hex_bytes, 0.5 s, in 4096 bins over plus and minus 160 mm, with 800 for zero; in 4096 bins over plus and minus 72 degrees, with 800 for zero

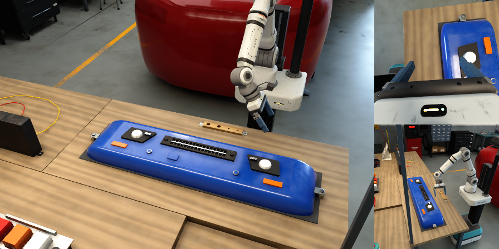R 314 854 1099, 52 83 -21, -36 0 -93, 110. Base. Camera 1060, -1 62 79, 100 2 0

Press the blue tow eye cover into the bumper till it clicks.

7F77D37FB800800800000800800800
